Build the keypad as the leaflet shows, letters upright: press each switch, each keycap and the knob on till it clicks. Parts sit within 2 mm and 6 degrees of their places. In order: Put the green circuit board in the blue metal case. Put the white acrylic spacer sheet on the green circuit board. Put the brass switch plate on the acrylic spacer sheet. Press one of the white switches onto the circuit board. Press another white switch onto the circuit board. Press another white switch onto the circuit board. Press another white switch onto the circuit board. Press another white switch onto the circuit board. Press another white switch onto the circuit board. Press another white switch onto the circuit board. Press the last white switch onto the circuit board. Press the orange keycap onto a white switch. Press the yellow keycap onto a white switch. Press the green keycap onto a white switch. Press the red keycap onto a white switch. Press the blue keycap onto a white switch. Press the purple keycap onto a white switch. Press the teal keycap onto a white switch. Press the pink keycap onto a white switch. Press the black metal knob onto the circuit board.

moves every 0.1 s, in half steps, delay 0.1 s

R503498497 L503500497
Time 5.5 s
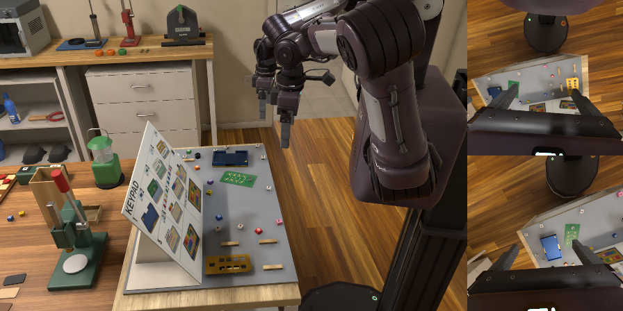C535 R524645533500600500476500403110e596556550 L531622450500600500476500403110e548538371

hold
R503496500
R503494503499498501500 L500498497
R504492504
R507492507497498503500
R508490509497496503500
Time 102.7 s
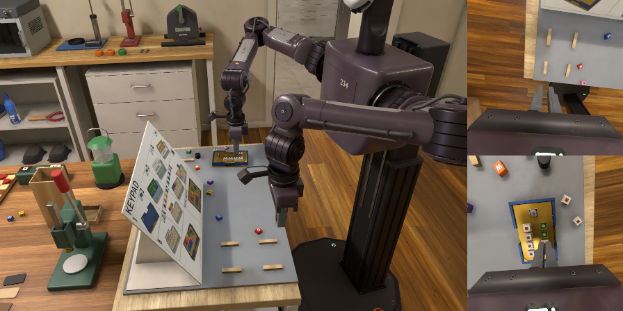C535 R498693539500600500503500600004e522596603 L524658408500600500491500600009e587577373

R503500500
hold
hold
R501482504500496500500
R497466511500490500500
R488464528500472500503
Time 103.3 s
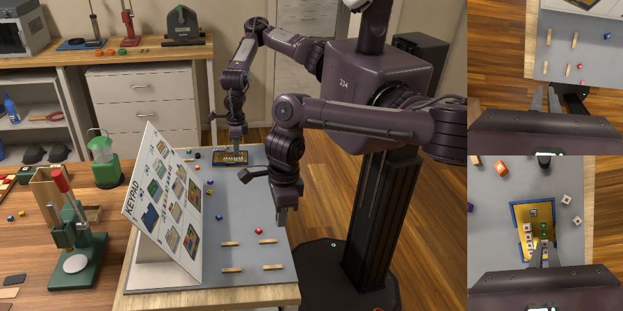C535 R498691539500600500501500600010e524596604 L524658408500600500491500600009e588577373

R478472549500452500503
R473484563500440500503
R470494566500436500500e531504523
R475502555500446500500
R484508538500460500500
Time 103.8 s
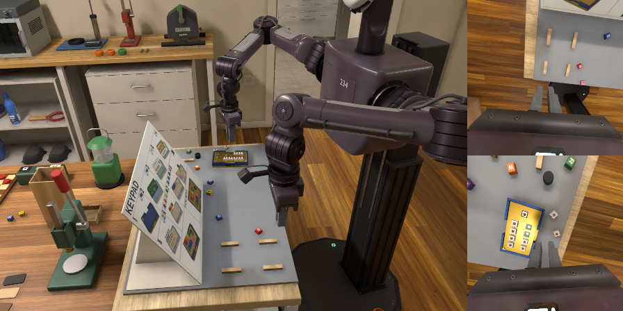C535 R491686554500600500454500589013e533597612 L524658408500600500492500600009e588577373

R493508521501478501500
R497506508501492501500
hold
R501500499500498500500
hold
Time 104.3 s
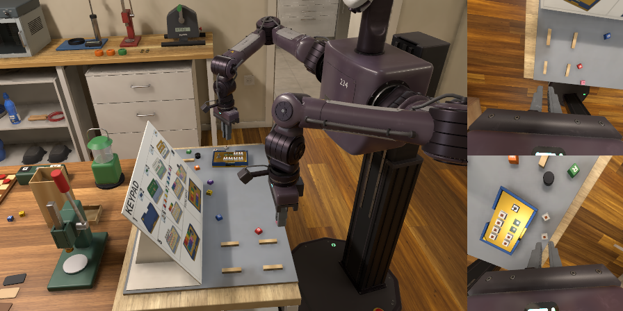C535 R489688558500600500441500581013e534598612 L524658408500600500491500600009e588577373

hold
hold
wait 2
R501516499
R501534499
R501538499
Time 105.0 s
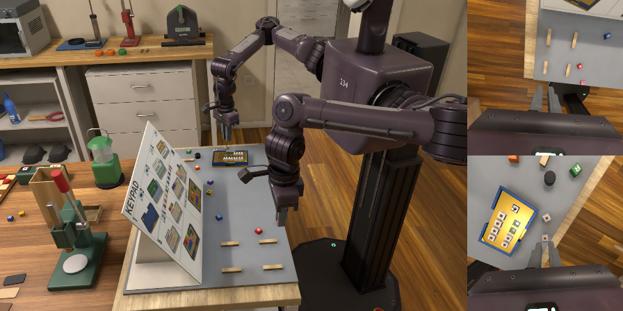C535 R489692558500600500441500581013e533599612 L524658408500600500492500600009e588577373

R503532500
R501520501
R503508500
R503502500e497508500
hold
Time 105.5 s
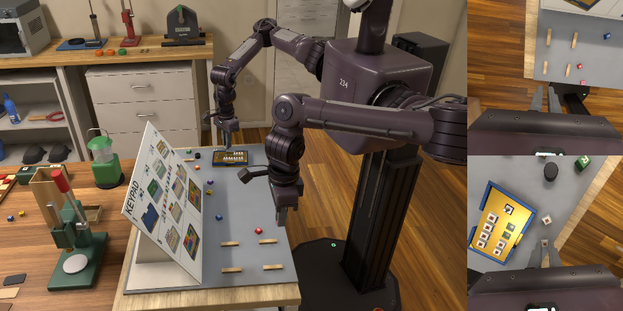C535 R489697558500600500441500581013e532600611 L524658408500600500491500600009e588576373

hold
R501500499500500500487
hold
hold
R501498501
